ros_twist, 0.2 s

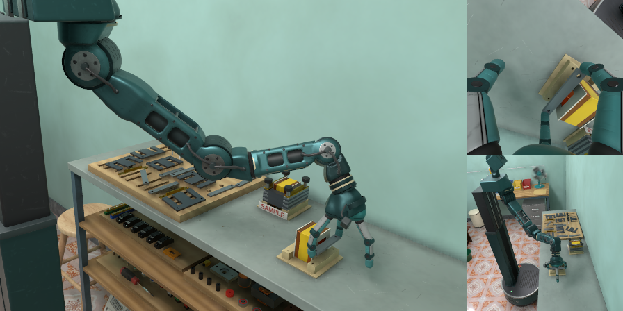R 503 -405 71, 0 0 -100, -13 99 0, 134, tips 0 -80 152, 62 36 152, -64 37 153. Base. Camera -315 -943 665, 61 71 -36, 77 -64 5

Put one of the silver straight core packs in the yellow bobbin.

twist: {linear: {x: 0.000, y: 0.005, z: -0.092}, angular: {x: 0.00, y: 0.00, z: 0.00}}
gripper: {position: 0.119}
thumb: {thumb_x: 0.000, thumb_y: 0.000, thumb_z: 0.000}
index: {index_x: 0.000, index_y: 0.000, index_z: 0.000}
middle: {middle_x: 0.000, middle_y: 0.000, middle_z: 0.000}
cmd_vel: {linear: {x: 0.000, y: 0.000}, angular: {z: 0.00}}
